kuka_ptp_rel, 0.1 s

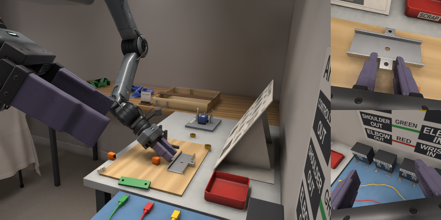R joints -21 117 -55 127 45 -5 -106, 374 -435 1178, 79 27 -55, 38 -92 9, 94. L joints 16 33 -103 83 58 -32 -128, 340 145 853, 80 -13 -59, -16 -99 0, 30. Torso joints 734. Base. Camera 506 -677 1263, -22 94 -28, 97 23 3

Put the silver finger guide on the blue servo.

L: PTP_REL {A1 -0.05, A2 -0.11, A3 0.02, A4 -0.24, A5 -0.06, A6 0.08, A7 0.12}
